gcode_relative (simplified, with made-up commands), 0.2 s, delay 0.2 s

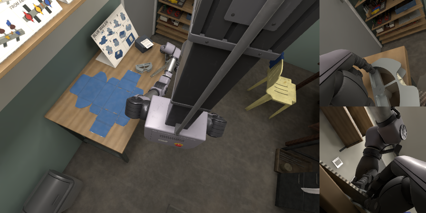R 659 74 838, 61 79 -7, -1 9 100, 0, tips 16 39 123, 21 53 125, 5 54 125, -11 54 122, -29 50 109. L 714 141 855, 1 0 -100, -95 -31 -1, 55, tips 16 -1 125, 25 -98 126, 5 -43 74, -11 -40 66, -27 -37 60. Base. Camera -300 98 1940, 43 -1 -90, 20 -97 10

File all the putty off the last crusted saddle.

T1 G91 G1 X-0.3 Y0.1 Z-0.2
T2 G91 G1 X0.0 Y0.0 Z0.0 A0.0 B0.0 C0.0 S80.7
T2 M100 (index) -1.0 -0.7 -1.3
